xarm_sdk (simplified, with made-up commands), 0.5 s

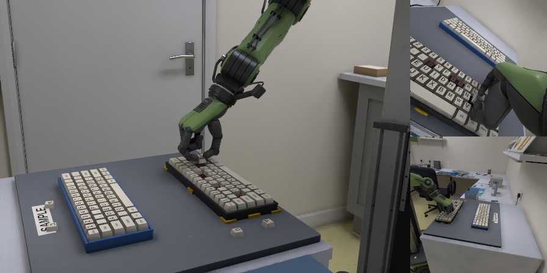R 284 -388 47, -1 -1 -100, 90 -43 0, 4, tips 18 33 107, 18 59 108, 7 44 68, -10 41 61. Base. Camera 995 185 364, -76 -59 -28, -62 79 1
arm.set_servo_cartesian([283.8, -387.8, 46.6, -179.7, 0.5, 64.7])
arm.set_gripper_position(33)
arm.move_thumb(17.6, 32.7, 106.6)
arm.move_index(18.2, 58.8, 108.3)
arm.move_middle(6.6, 44.0, 68.3)
arm.move_ring(-10.3, 40.7, 61.0)
base.move(0.0, 0.0, 0.0)

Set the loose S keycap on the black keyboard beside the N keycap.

arm.set_servo_cartesian([285.8, -388.3, 37.4, -179.7, 0.5, 63.9])
arm.set_gripper_position(0)
arm.move_thumb(17.2, 34.7, 105.3)
arm.move_index(18.5, 55.3, 106.7)
arm.move_middle(6.5, 44.0, 68.3)
arm.move_ring(-10.3, 40.7, 60.9)
